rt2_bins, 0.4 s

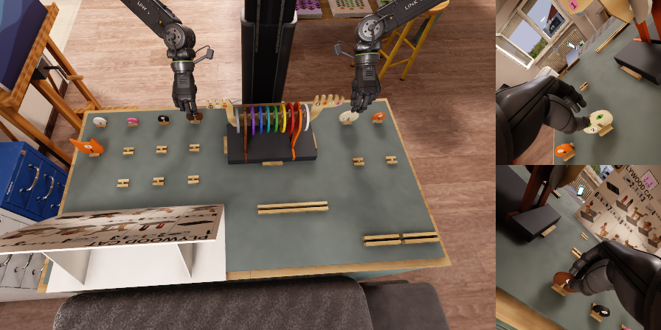R 413 -237 62, 10 1 -99, 99 9 10, 5, tips 13 30 105, 20 48 106, 5 48 105, -8 34 56, -18 33 50. L 398 247 87, 18 2 -98, -98 -9 -19, 16, tips 13 -25 105, 20 -53 106, 5 -53 106, -8 -34 55, -19 -34 49. Base. Camera 931 -64 710, -46 0 -89, -3 100 1

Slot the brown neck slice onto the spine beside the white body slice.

0 128 128 126 128 128 128 255 128 133 126 128 125 127 128 126 127 128 128 127 128 128 127 128 128 128 128 128 128 206 128 128 128 128 128 128 128 128 128 128 128 128 128 128 128 128 128 128
